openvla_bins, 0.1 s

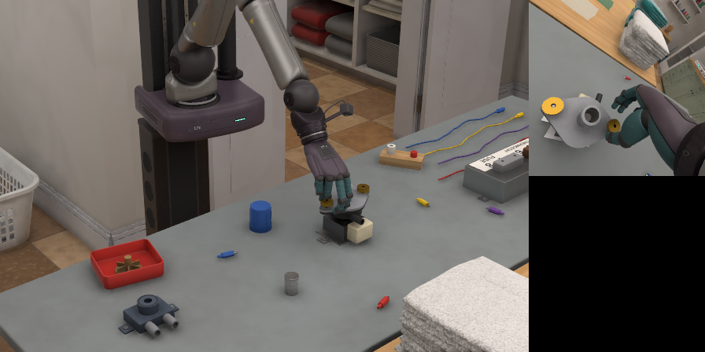R 148 57 1903, 0 89 46, 49 40 -77, 45, tips 12 12 125, 24 72 125, 5 72 126, -10 41 59, -22 41 53. Base. Camera 1014, 0 -89 -45

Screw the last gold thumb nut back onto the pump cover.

130 130 126 128 128 128 84 128 129 128 128 128 128 128 128 128 128 128 128 128 128 127 128 128 128
